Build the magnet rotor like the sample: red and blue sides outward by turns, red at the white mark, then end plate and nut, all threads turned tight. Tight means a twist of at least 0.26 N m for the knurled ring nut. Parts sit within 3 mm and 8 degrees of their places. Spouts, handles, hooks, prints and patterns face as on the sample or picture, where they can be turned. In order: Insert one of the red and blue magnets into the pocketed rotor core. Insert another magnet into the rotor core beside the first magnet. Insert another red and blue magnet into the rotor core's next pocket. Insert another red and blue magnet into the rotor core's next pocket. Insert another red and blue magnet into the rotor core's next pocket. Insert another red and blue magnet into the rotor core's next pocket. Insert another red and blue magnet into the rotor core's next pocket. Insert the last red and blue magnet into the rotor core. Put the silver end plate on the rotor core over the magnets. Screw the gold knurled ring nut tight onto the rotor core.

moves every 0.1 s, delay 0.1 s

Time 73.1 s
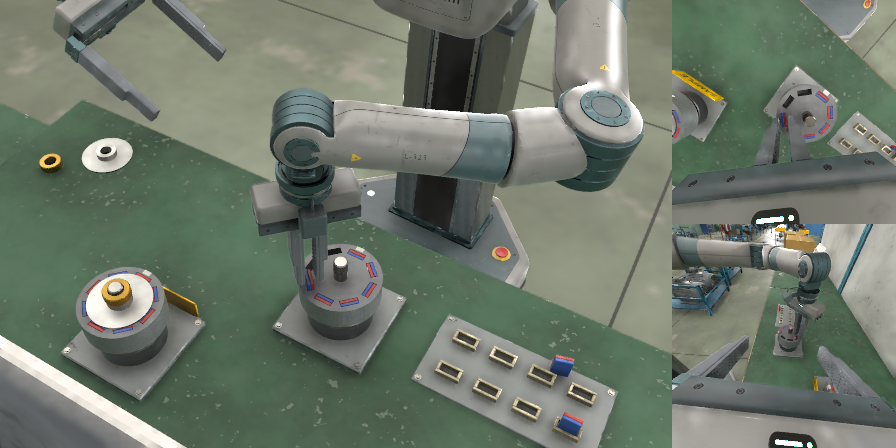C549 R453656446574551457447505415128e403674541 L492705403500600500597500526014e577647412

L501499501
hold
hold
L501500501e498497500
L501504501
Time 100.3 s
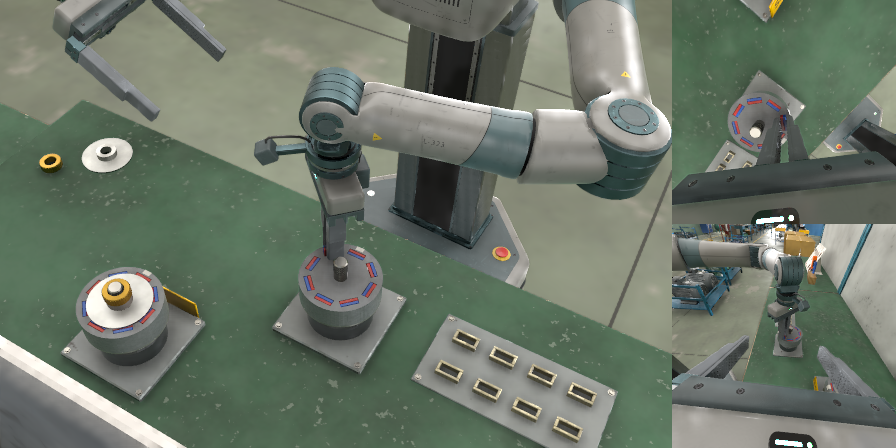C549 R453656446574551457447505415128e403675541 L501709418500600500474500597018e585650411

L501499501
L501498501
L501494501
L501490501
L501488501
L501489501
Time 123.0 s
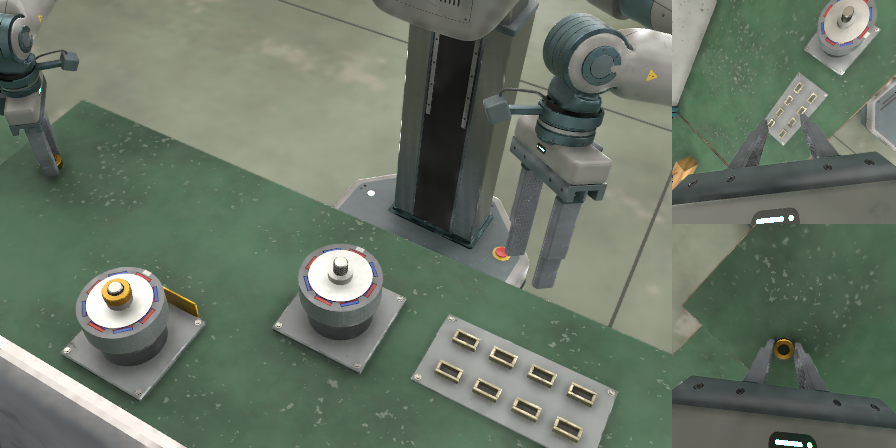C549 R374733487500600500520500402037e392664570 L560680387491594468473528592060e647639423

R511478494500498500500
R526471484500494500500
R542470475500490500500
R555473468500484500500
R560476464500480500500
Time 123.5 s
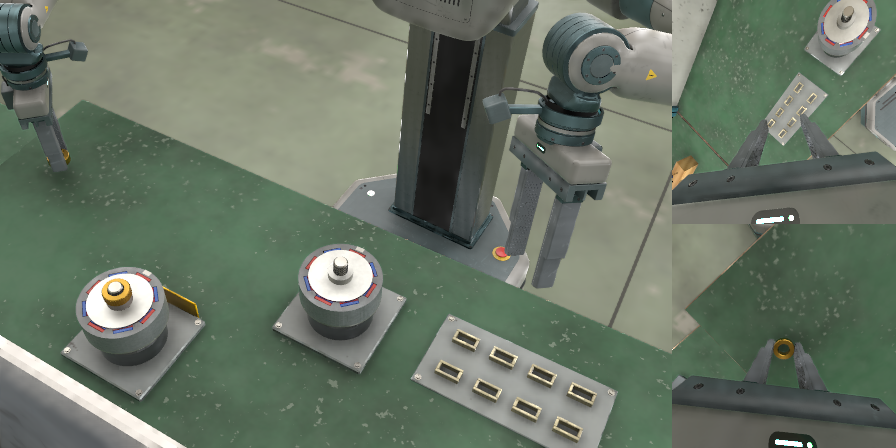C549 R383725481500600500527500404037e392662567 L560680387491594468473529592060e647639423

R562480463500477500500
R563481463500476500500
R564482463500476500500
R564483463500476500500
R563483463500476500500
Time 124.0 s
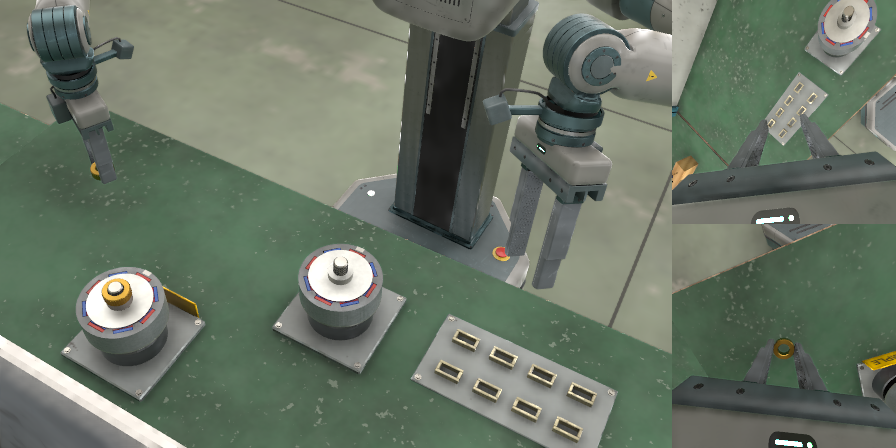C549 R407718466499600500555500417037e395660552 L560680387491594468473528592060e647639423

R563483463500476499500
R563482463500476499500
R563482462500476499500
R563482463500476500500
R563483463499476500500
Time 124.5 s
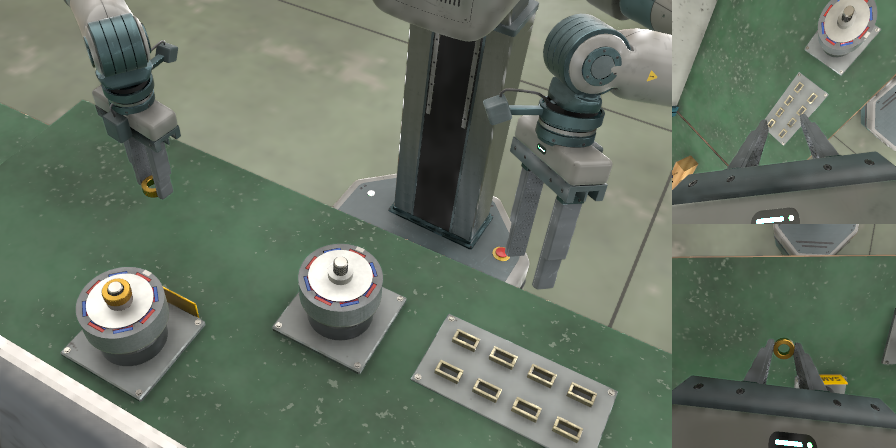C549 R432711450500600500580500440037e403658532 L560680387491594468473528592060e647639423

R562482463499476500500
R563483463499476500500
R562482463499476500500e540474451
R563482463499476500500e544471451
R562482463500476500500
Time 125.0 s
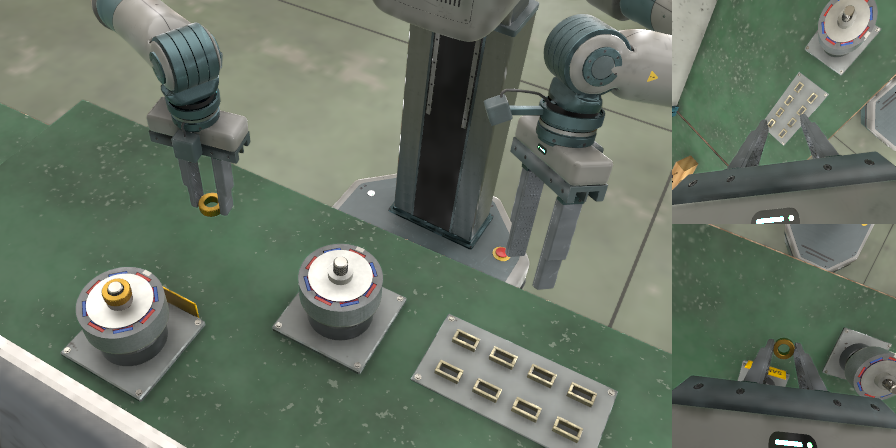C549 R458705435500600500595500470037e417652511 L560680387491594468473528592060e647639423

R562482464500475499500
R562483464499475500500
R562483463499476500500
R563484464499477500500
R561486464499479500500
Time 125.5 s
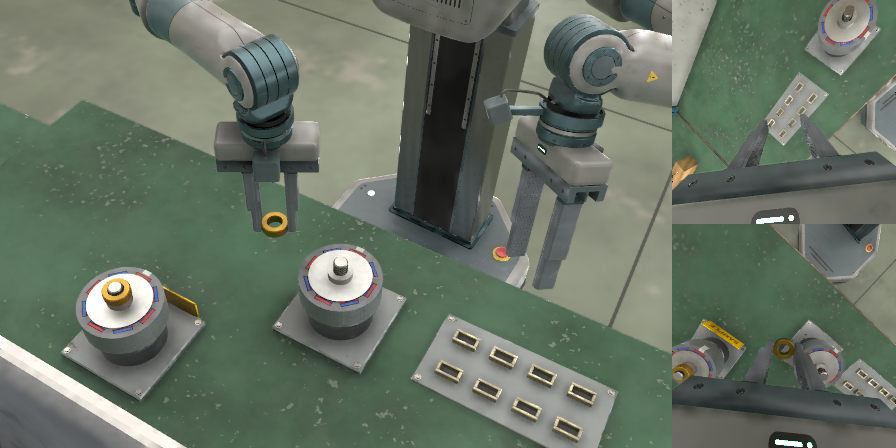C549 R480699421500600501600500500037e437643494 L560680387491594468473528592060e647639423

R556491468499483500500
R547496473499488500500
R533502481
R519506490
R508507496
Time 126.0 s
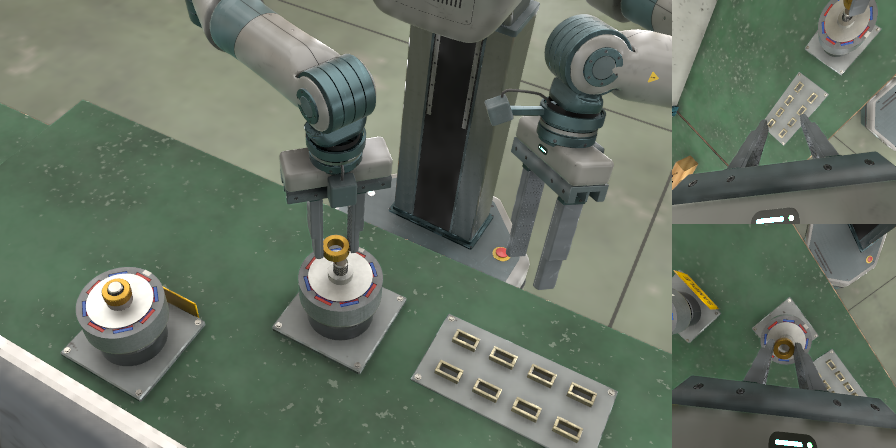C549 R502696407500600500597500522037e461640482 L560680387491594468473528592060e647639423

R503505500
hold
hold
hold
hold
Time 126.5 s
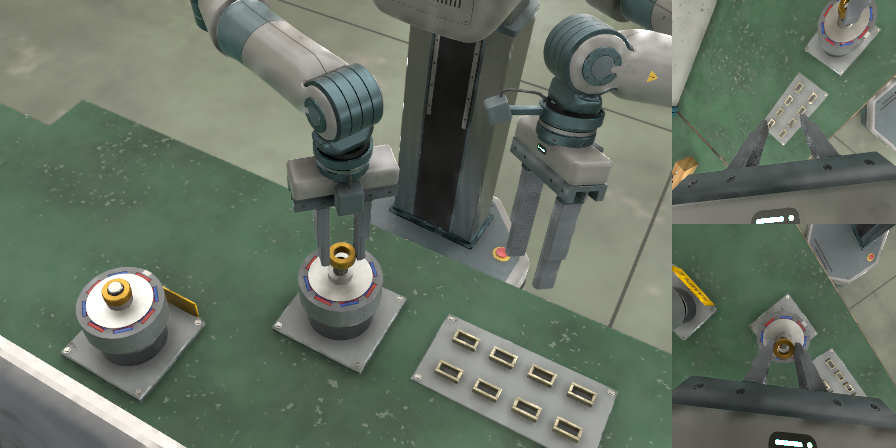C549 R503698406500600500597500523037e463641481 L560680387491594468473528592060e647639423

R499499502
hold
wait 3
R499499503
hold
hold
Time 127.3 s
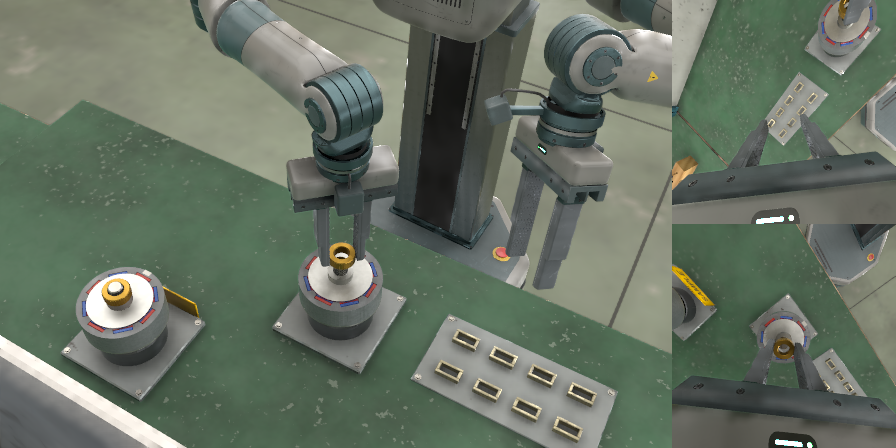C549 R503698406500600500597500523037e463641481 L560680387491594468473528592060e647639423

R499498502
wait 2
R500500502
R500502502
R500504502
R499505502
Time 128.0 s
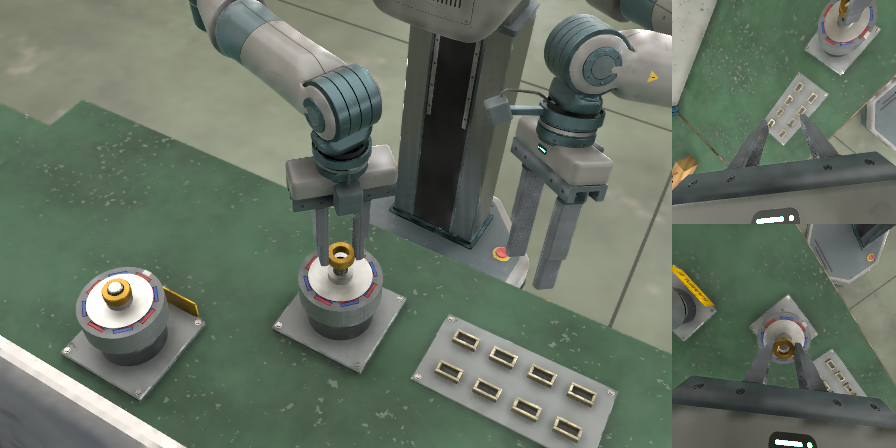C549 R503699407500600500597500523037e462641481 L560680387491594468473528592060e647639423

R499505502
R499505502
R500506502
R500506502
R500506502
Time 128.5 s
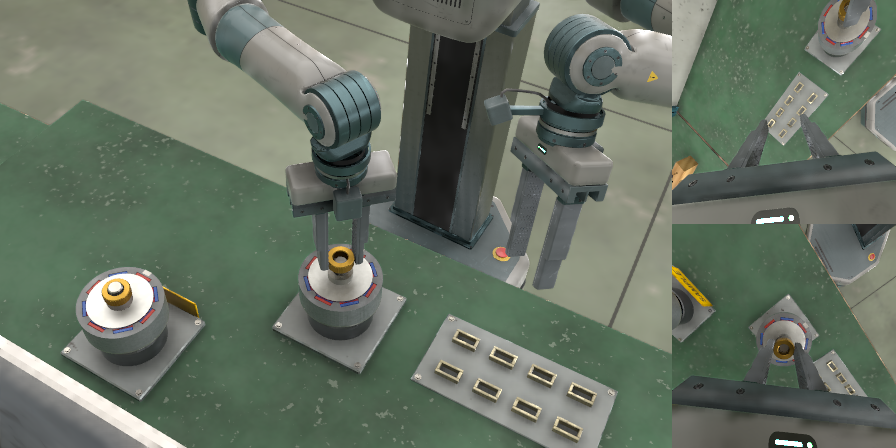C549 R503701407500600500597500523037e462643481 L560680387491594468473528592060e647639423

R500505502
R499505502
R499505501
R500504501
hold
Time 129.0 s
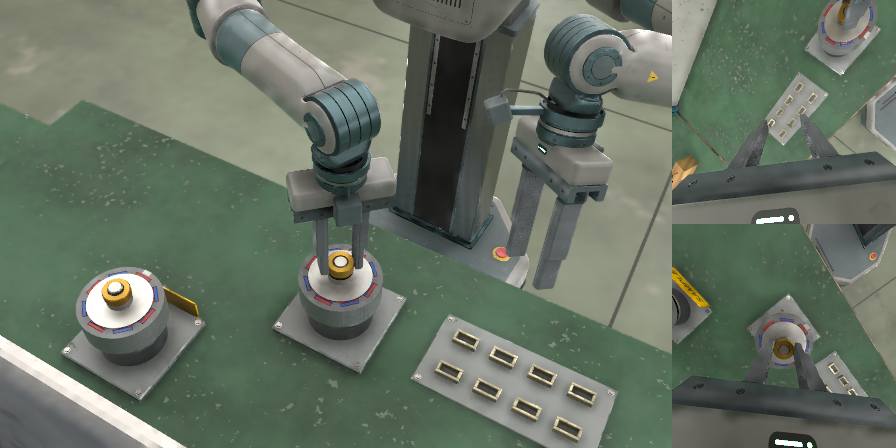C549 R503704407500600500597500523037e462644481 L560680387491594468473528592060e647639423

hold
hold
R499502501500513500500
R499502501500528500500
R499502501500546500500
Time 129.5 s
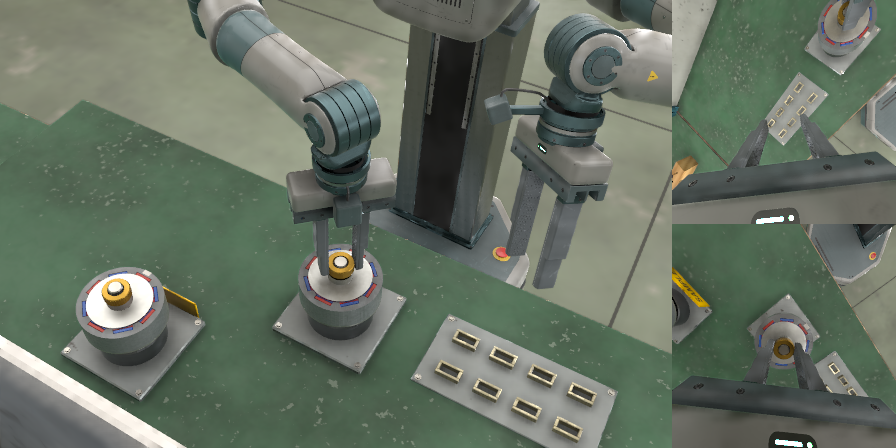C549 R503704407500600500598500520037e462644481 L560680387491594468473528592060e647639423

R499502501500559500500
R499502501500567500500
R499502501500571500500e503507499
R499502502500572500500
R498502502500573500500
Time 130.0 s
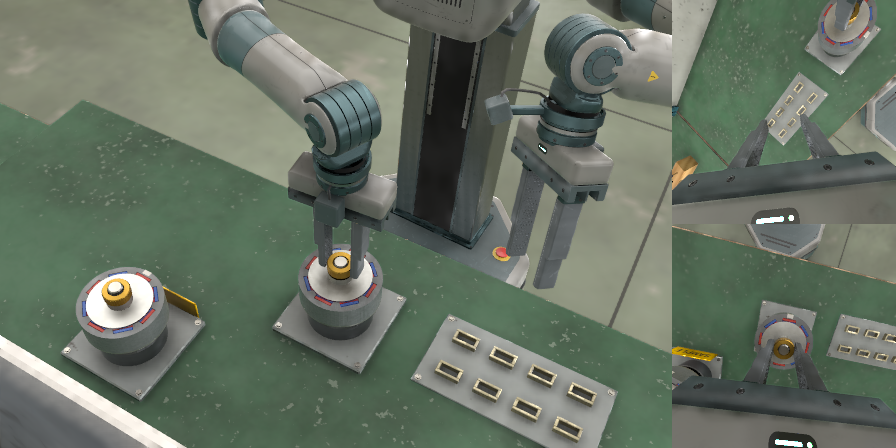C549 R503704407500600500585500447037e462645481 L560680387491594468473528592060e647639422

R498502502500573500500
R498502502500573500500
R498502502500572500500
R498502503500572500500
R498502503500573500500
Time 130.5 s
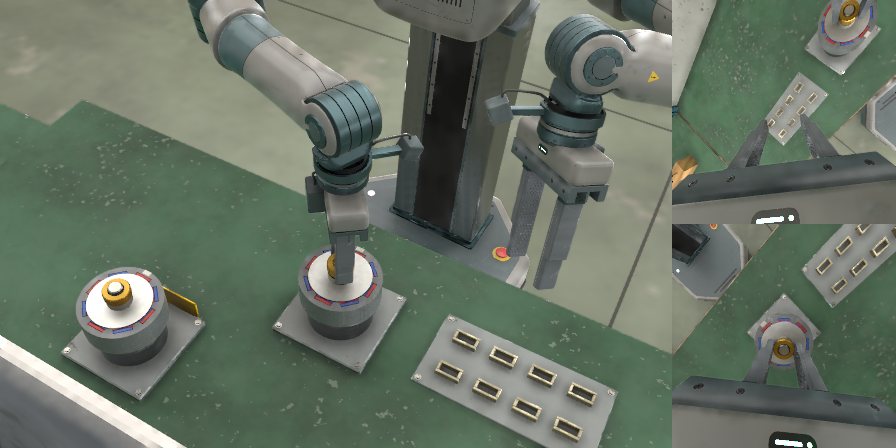C549 R503704406500600500502500400037e462646481 L560680387491594468473528592060e647639422

R498502503500573500500
R498502503500573500500e503509499 Le500501500
R498502504500573500500
R498502504500573500500
R498502504500573500500
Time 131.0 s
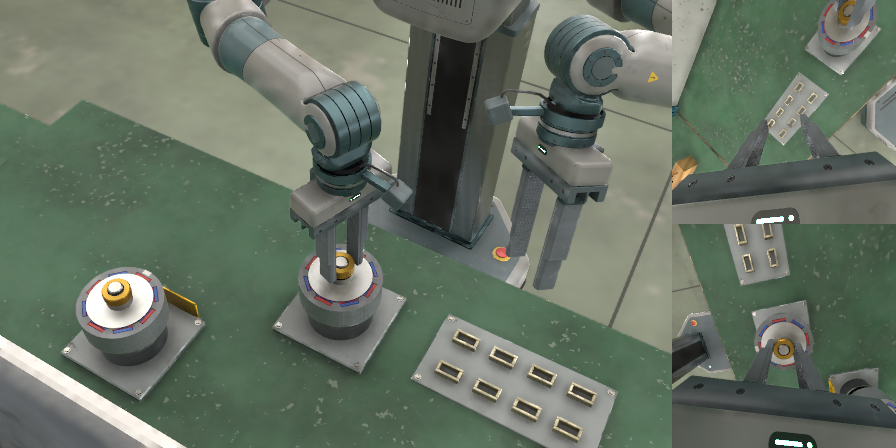C549 R503704406500600500417500443037e463647481 L560680387491594468473528592060e647639423

R498502504501572500500
R499502504501572500500
R499502505501572500500
R499501505501573500500
R500501505501573500500e505510500
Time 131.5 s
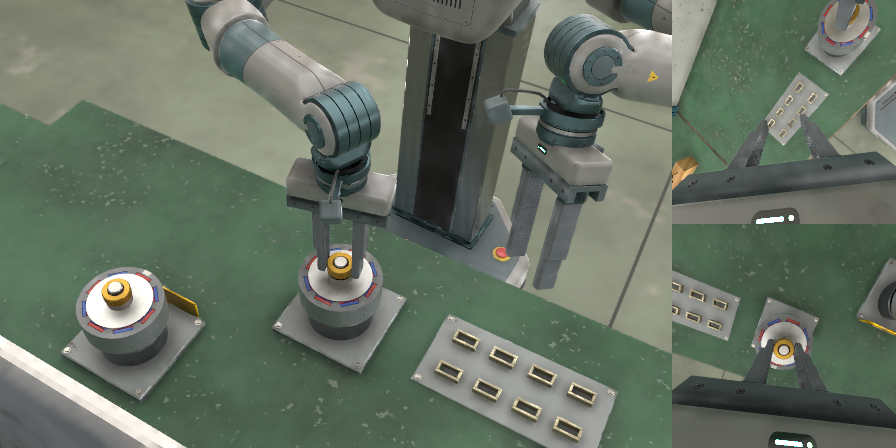C549 R503704406500600499408500538037e463649481 L560680387491594468473528592060e647638423

R500501504501573500500e507510499
R500501504500572499500e503503499
R500501504500572499500e502496498
R500501504500573499500e501497499
R500501503500571499500
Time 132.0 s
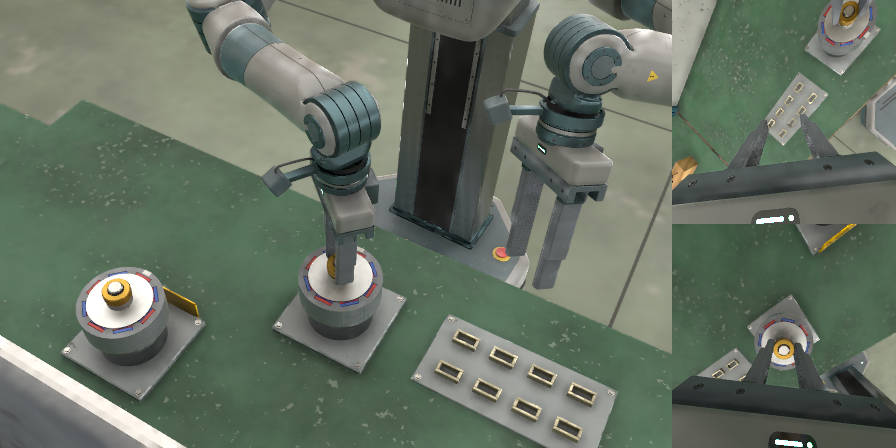C549 R503704406499600500481500598037e463650481 L560680387491594468473528592060e647638423

R501501503500564500500
R501501503500553500500
R500501503500535500500
R500501502500519500500
hold
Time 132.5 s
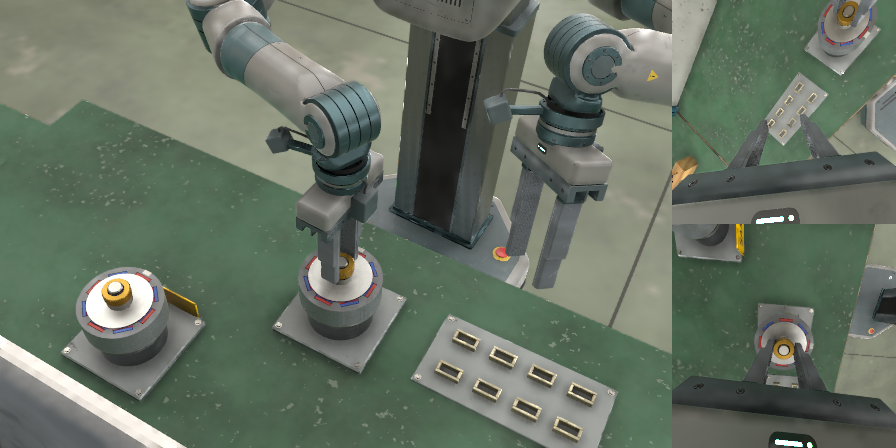C549 R503704407499600500559500581037e463650481 L560680387491594468473528592060e647638423

R500501502
hold
hold
R500499502
hold
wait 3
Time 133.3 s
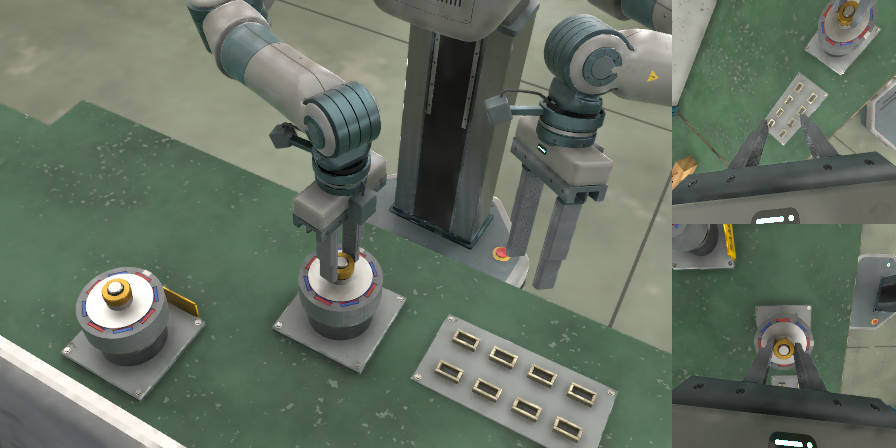C549 R503704407499600500564500577037e463650481 L560680387491594468473528592060e647638423

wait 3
R500499502500500500512
R500500502
R500502502
hold
R500501502500497500500
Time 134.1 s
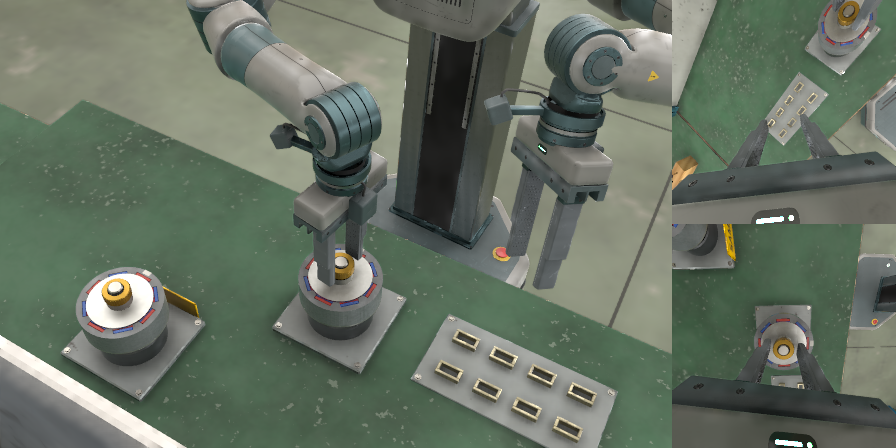C549 R503705407499600500564500577049e463650481 L560680387491594468473528592060e647638423

R500499502500486499500
R500499502500471499500
R499499501500453500500
R499499501499440500500
R500498501499432500500
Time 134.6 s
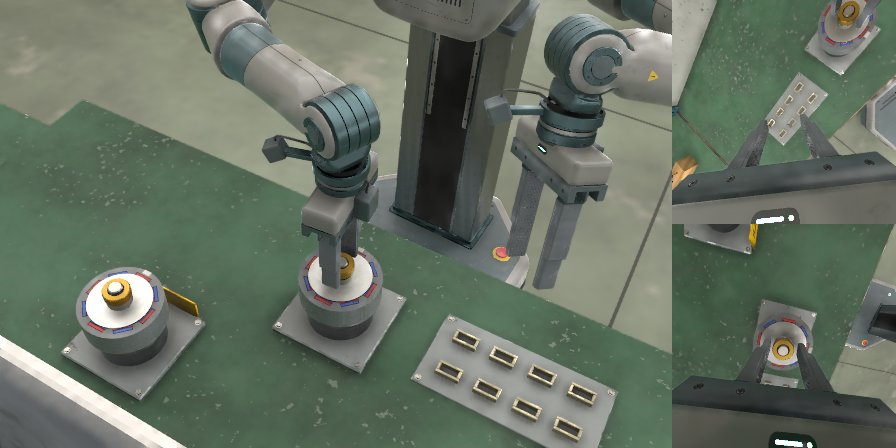C549 R503705407500600501535500594049e463650481 L560680387491594468473528592060e647638423

R500498502500428500500
R500498502500427500500
R499499502500427500500
R500499502500427500500
R500499502500427500500
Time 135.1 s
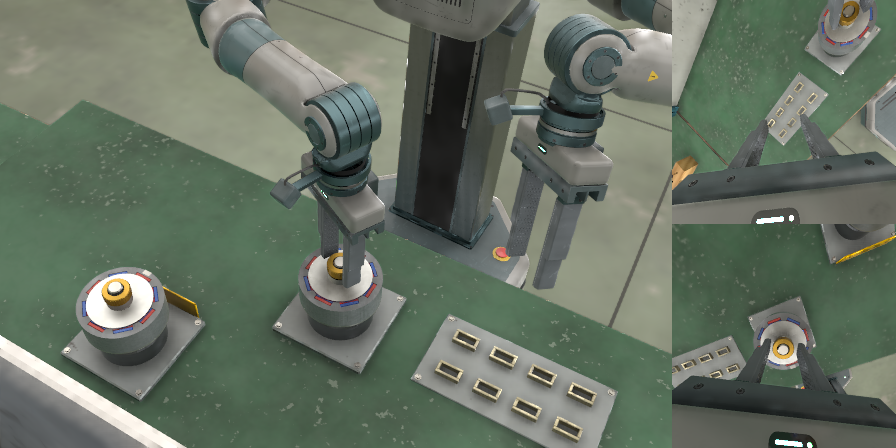C549 R503705407499600500441500581049e462648481 L560680387491594468473528592060e647638423

R500499502500427500500
R500499501500427500500
R499499501500427500500
R499499501500427500500
R500499502500427500500
